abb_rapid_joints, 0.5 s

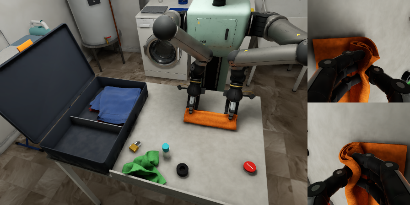R joints 112 -4 -126 136 -73 -33 49, 413 -55 56, 56 -1 -83, -83 -1 -56, 7, tips 0 -18 145, 23 -2 144, 0 7 146, -23 -1 144. L joints 101 24 -120 144 -84 -42 33, 410 149 60, 52 0 -85, 85 0 52, 6, tips 0 15 145, 23 1 145, 0 -9 146, -23 -1 145. Torso joints 685. Base. Camera 1142 62 853, -65 -30 -70, -32 94 -10
T_ROB_R: MoveAbsJ [111.8,-4.2,-126.1,135.8,-73.3,-33.1,48.5], vmax, fine, tool0;
T_ROB_R: g_MoveTo 7.1;
T_ROB_R: Set_thumb [0.0,-17.6,145.3];
T_ROB_R: Set_index [23.0,-2.1,144.0];
T_ROB_R: Set_middle [0.0,7.2,146.3];
T_ROB_R: Set_ring [-23.0,-0.7,144.1];
T_ROB_L: MoveAbsJ [101.1,24.4,-119.6,144.5,-84.0,-41.6,32.6], vmax, fine, tool0;
T_ROB_L: g_MoveTo 6.4;
T_ROB_L: Set_thumb [0.0,15.5,145.2];
T_ROB_L: Set_index [23.0,1.0,144.7];
T_ROB_L: Set_middle [0.0,-8.6,145.9];
T_ROB_L: Set_ring [-23.0,-0.6,144.6];
Set_torso [685.0];
Set_base [0.0,0.0,0.0];

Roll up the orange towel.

T_ROB_R: MoveAbsJ [111.6,-4.8,-126.5,135.9,-73.8,-33.7,49.5], vmax, fine, tool0;
T_ROB_R: g_MoveTo 0.0;
T_ROB_R: Set_thumb [0.0,9.4,131.4];
T_ROB_R: Set_index [23.0,-9.9,140.1];
T_ROB_R: Set_middle [0.0,-8.5,140.0];
T_ROB_R: Set_ring [-23.0,-8.9,139.9];
T_ROB_L: MoveAbsJ [101.0,24.2,-119.9,144.5,-84.1,-42.0,33.0], vmax, fine, tool0;
T_ROB_L: g_MoveTo 0.0;
T_ROB_L: Set_thumb [0.0,-11.1,130.6];
T_ROB_L: Set_index [23.0,10.6,140.1];
T_ROB_L: Set_middle [0.0,6.3,139.9];
T_ROB_L: Set_ring [-23.0,8.8,139.9];
Set_base [-0.1,0.0,0.0];
